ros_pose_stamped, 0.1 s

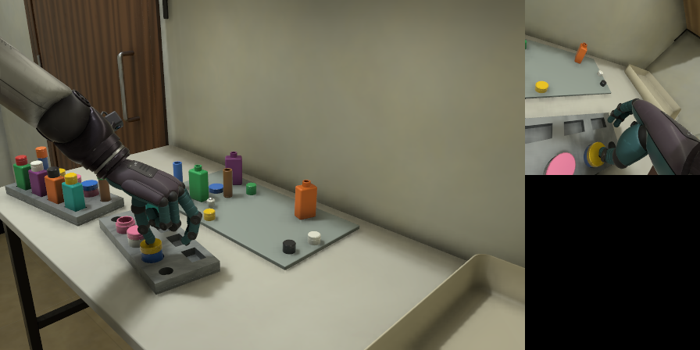R 434 -23 64, 7 -8 -99, 59 -80 11, 45, tips 16 16 125, 24 77 125, 6 76 125, -10 40 66, -21 39 60. Base. Camera 32 -572 430, 70 61 -37, 66 -75 1
pose: {position: {x: 0.4337, y: -0.0226, z: 0.0644}, orientation: {x: 0.948, y: 0.313, z: 0.020, w: 0.050}}
gripper: {position: 0.0451}
thumb: {thumb_x: 0.0157, thumb_y: 0.0164, thumb_z: 0.1251}
index: {index_x: 0.0241, index_y: 0.0766, index_z: 0.1255}
middle: {middle_x: 0.0063, middle_y: 0.0765, middle_z: 0.1253}
ring: {ring_x: -0.0096, ring_y: 0.0399, ring_z: 0.0660}
little: {little_x: -0.0213, little_y: 0.0394, little_z: 0.0599}
base: {forward: 0.0000, left: 0.0000, turn_left: 0.000}

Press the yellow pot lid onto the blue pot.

pose: {position: {x: 0.4360, y: -0.0222, z: 0.0809}, orientation: {x: 0.948, y: 0.314, z: 0.020, w: 0.058}}
gripper: {position: 0.0493}
thumb: {thumb_x: 0.0147, thumb_y: 0.0114, thumb_z: 0.1251}
index: {index_x: 0.0240, index_y: 0.0767, index_z: 0.1254}
middle: {middle_x: 0.0062, middle_y: 0.0768, middle_z: 0.1253}
ring: {ring_x: -0.0096, ring_y: 0.0399, ring_z: 0.0661}
little: {little_x: -0.0211, little_y: 0.0393, little_z: 0.0599}
base: {forward: 0.0000, left: 0.0002, turn_left: 0.000}
